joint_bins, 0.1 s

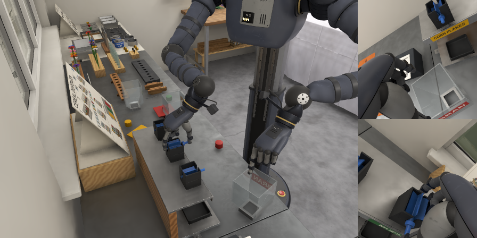R joints 49 8 -69 78 9 -93 88, 589 -30 212, 2 -2 -100, 87 -49 2, 52, tips 15 0 125, 15 91 126, 6 45 62, -10 42 56, -22 42 51. L joints 45 60 -70 109 36 -50 47, 514 248 219, 0 0 -100, -97 24 0, 65, tips 15 7 124, 15 -102 125, 6 -43 74, -10 -40 66, -21 -39 60. Torso joints 889. Base. Camera 1151 461 819, -63 -54 -56, -62 78 -5

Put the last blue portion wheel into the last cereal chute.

127 128 128 128 128 129 128 98 128 128 128 128 128 128 128 128 128 128 128 128 128 128 128 128 128 128 128 128 128 128 173 128 128 128 128 128 128 128 128 128 128 128 128 128 128 128 128 128 128 128
